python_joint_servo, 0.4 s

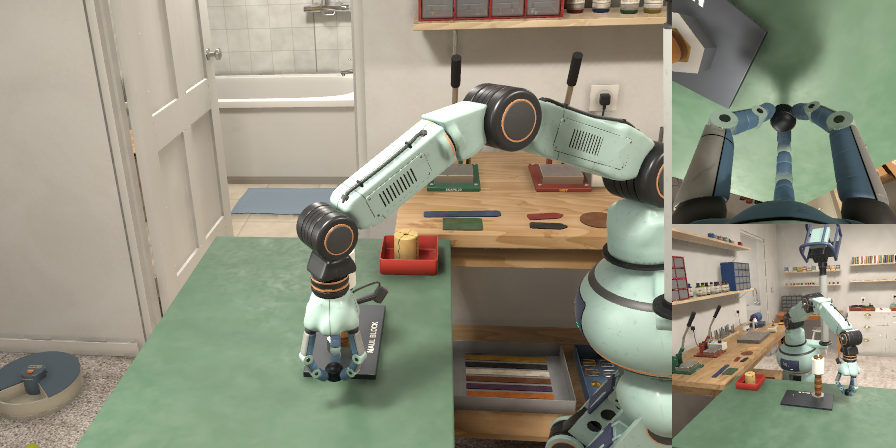R joints -47 54 58 -7 64 -58, 434 484 61, 0 -1 -100, -30 95 -1, 23, tips 0 -20 146, 16 9 146, -18 11 146. Torso joints 285. Base. Camera 51 1406 765, 34 -85 -41, -94 -35 -5
arm.servo_j([-0.827, 0.941, 1.007, -0.113, 1.113, -1.004])
arm.gripper.move(0.023)
arm.move_thumb(0.000, -0.020, 0.146)
arm.move_index(0.016, 0.009, 0.146)
arm.move_middle(-0.018, 0.011, 0.146)
torso.move(0.285)
base.move(0.000, 0.000, 0.000)

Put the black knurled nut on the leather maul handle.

arm.servo_j([-0.839, 0.834, 0.917, -0.107, 1.306, -1.201])
arm.gripper.move(0.008)
arm.move_thumb(0.000, 0.001, 0.136)
arm.move_index(-0.008, -0.005, 0.129)
arm.move_middle(0.008, -0.004, 0.129)
